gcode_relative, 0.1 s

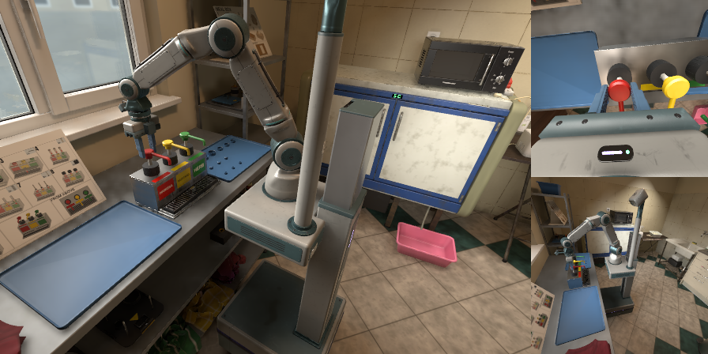R 508 211 1020, -2 0 -100, 5 -100 -1, 38. Base. Camera -289 777 1483, 41 -74 -52, -86 -51 5

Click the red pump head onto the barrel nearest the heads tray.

G91 G1 X0.0 Y0.0 Z0.0 A0.0 B0.0 C0.0 S53.5
